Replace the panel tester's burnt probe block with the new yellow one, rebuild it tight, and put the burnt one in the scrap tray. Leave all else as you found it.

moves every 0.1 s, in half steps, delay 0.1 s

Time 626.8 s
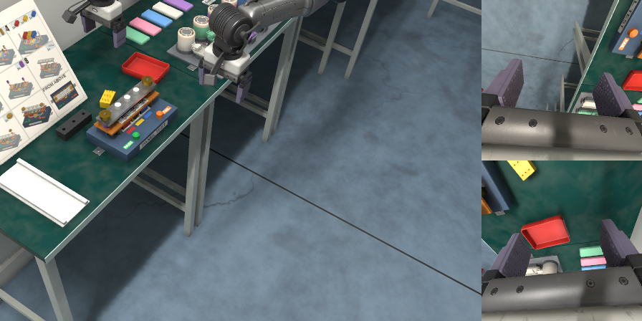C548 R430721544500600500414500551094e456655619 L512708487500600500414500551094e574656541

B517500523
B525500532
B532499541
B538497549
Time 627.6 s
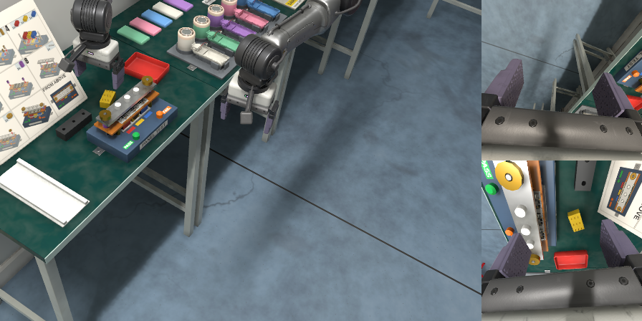C548 R436721496500600500405500530094e444655575 L529708459500600500404500530094e576656525

B561482577
B563477580
B563473581
B561470581
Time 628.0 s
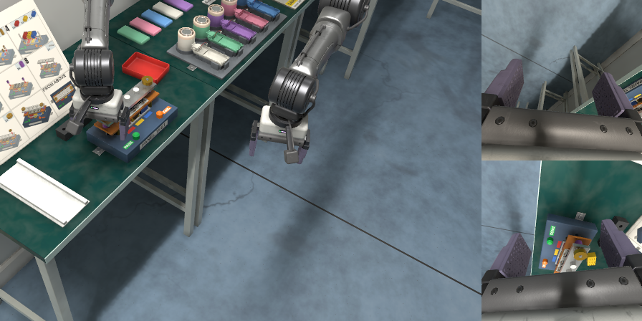C548 R445721457500600500401500510094e436655529 L543708439500600500400500510094e576656511

B559466581
B555463579
B550462575
B544463571
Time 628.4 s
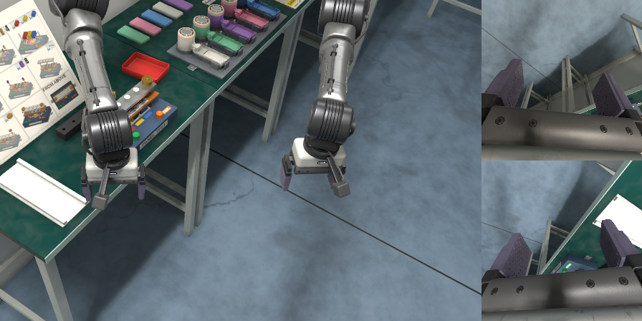C548 R461721408500600500402500483094e433655482 L561708418500600500402500482094e573656499

B538464566
B533465560
B527468553
B521473545
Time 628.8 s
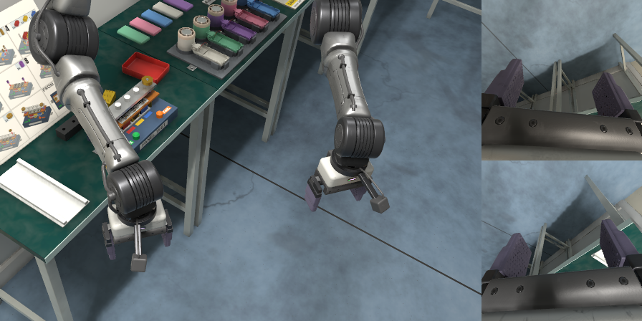C548 R477721381500600500407500463094e434655447 L573708410500600500407500463094e568656492

B516478536
B511483527
B507489518
B504495509
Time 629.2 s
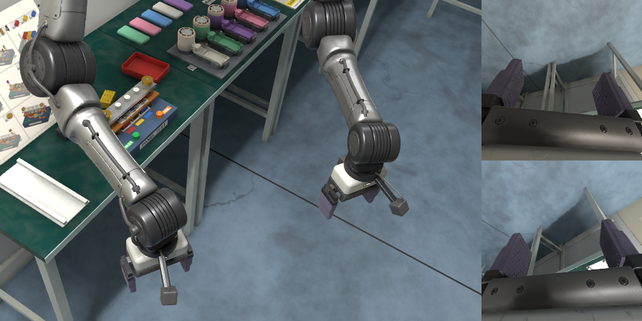C548 R486721369500600500412500453094e436655429 L578708408500600500412500453094e564656489

hold
hold
hold
hold
